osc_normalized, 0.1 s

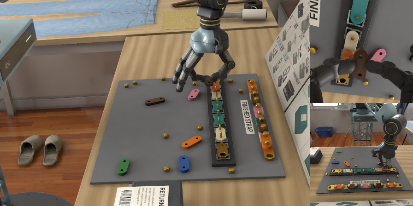R 728 120 829, -7 -1 -100, -97 -21 7, 18, tips 0 -23 158, 30 96 176, 0 18 160, -30 97 176. Camera 714 -1305 1512, -10 88 -47, 99 6 -9

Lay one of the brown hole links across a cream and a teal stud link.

[0.042, -0.097, -0.007, 0.002, 0.000, -0.105, 0.95, 0.000, 0.000, 0.000, 0.000, 0.000, 0.000, 0.000, 0.000, 0.000, 0.000, 0.000, 0.000]
